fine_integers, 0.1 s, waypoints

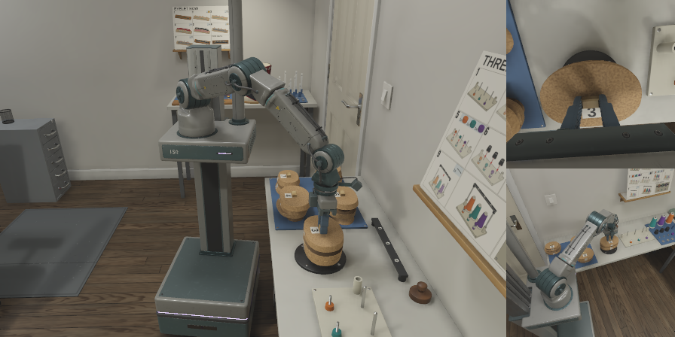R 498 491 107, 0 0 -100, 99 13 0, 27. Base. Camera 1455 407 740, -90 -12 -42, -12 99 -2
49789,49065,10687,20673,23655,-77,2710,0,0,0

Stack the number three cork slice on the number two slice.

49750,49122,9834,20688,23588,-84,1910,-7,0,3
